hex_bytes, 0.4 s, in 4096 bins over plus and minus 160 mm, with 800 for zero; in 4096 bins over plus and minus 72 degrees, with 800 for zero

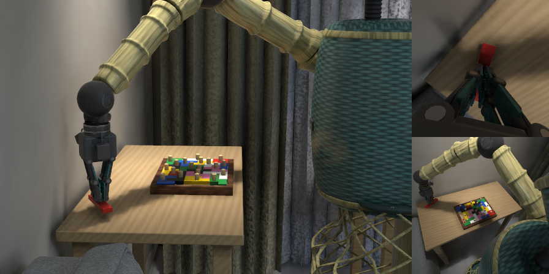R -261 446 1360, 0 100 0, 90 0 45, 5. Camera 502, 0 22 98, 100 0 0

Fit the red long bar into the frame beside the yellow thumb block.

8B6CE167180C7FE5B9FFF
